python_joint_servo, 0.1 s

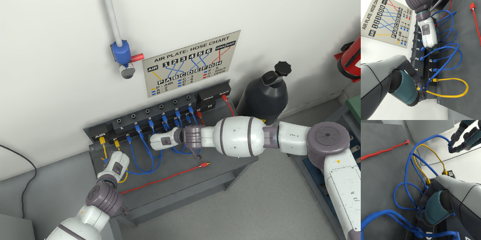R joints 84 26 -105 79 47 -14 -15, 800 51 828, 60 1 -80, 6 100 5, 0, tips 20 44 152, 24 73 155, 9 56 78. L joints 63 60 -69 112 28 -46 5, 717 265 960, 49 33 -81, -62 78 -5, 1, tips 23 -43 153, 24 -74 155, 9 -56 78. Torso joints 546. Base. Camera 347 153 2059, 36 -17 -92, -37 -93 2
right.servo_j([1.461, 0.448, -1.838, 1.381, 0.828, -0.250, -0.257])
right.gripper.move(0.000)
right.move_thumb(0.020, 0.044, 0.152)
right.move_index(0.024, 0.073, 0.155)
right.move_middle(0.009, 0.056, 0.078)
left.servo_j([1.102, 1.040, -1.203, 1.957, 0.492, -0.796, 0.090])
left.gripper.move(0.001)
left.move_thumb(0.023, -0.043, 0.153)
left.move_index(0.024, -0.074, 0.155)
left.move_middle(0.009, -0.056, 0.078)
torso.move(0.546)
base.move(0.000, 0.000, 0.000)

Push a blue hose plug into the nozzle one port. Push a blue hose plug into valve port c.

right.servo_j([1.509, 0.424, -1.915, 1.358, 0.909, -0.198, -0.285])
right.move_thumb(0.026, 0.080, 0.137)
right.move_index(0.031, 0.036, 0.137)
right.move_middle(0.009, 0.055, 0.079)
left.servo_j([1.102, 1.040, -1.204, 1.955, 0.494, -0.794, 0.089])
left.gripper.move(0.000)
left.move_thumb(0.025, -0.059, 0.148)
left.move_index(0.027, -0.058, 0.149)
